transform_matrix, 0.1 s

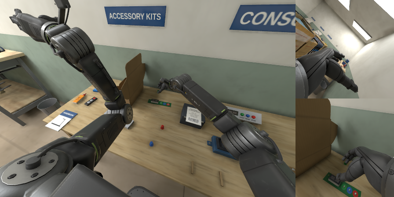R 631 177 934, -3 53 -85, 96 25 13, 40, tips 12 13 105, 20 66 105, 5 65 105, -8 34 56, -18 33 51. L 363 506 1297, 70 70 14, 72 -68 -17, 81, tips 13 10 103, 18 -89 104, 3 -89 105, -11 -90 102, -24 -88 86. Base. Head 24 42. Camera 131 35 1313, 68 30 -67, 41 -91 0
right matrix: -0.282 0.959 -0.027 0.631 0.810 0.253 0.529 0.177 0.514 0.127 -0.848 0.934; gripper: 0.040; thumb: 0.012 0.013 0.105; index: 0.020 0.066 0.105; middle: 0.005 0.065 0.105; ring: -0.008 0.034 0.056; little: -0.018 0.033 0.051
left matrix: 0.023 0.718 0.696 0.363 -0.220 -0.676 0.704 0.506 0.975 -0.169 0.142 1.297; gripper: 0.081; thumb: 0.013 0.010 0.103; index: 0.018 -0.089 0.104; middle: 0.003 -0.089 0.105; ring: -0.011 -0.090 0.102; little: -0.024 -0.088 0.086
base: 0.000 0.000 0.000
head: 0.417 0.728

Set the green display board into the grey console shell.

right matrix: -0.199 0.979 0.035 0.634 0.901 0.169 0.399 0.189 0.384 0.111 -0.916 0.875; middle: 0.005 0.066 0.105; little: -0.018 0.034 0.050
left matrix: 0.022 0.718 0.696 0.363 -0.221 -0.676 0.703 0.507 0.975 -0.169 0.144 1.297
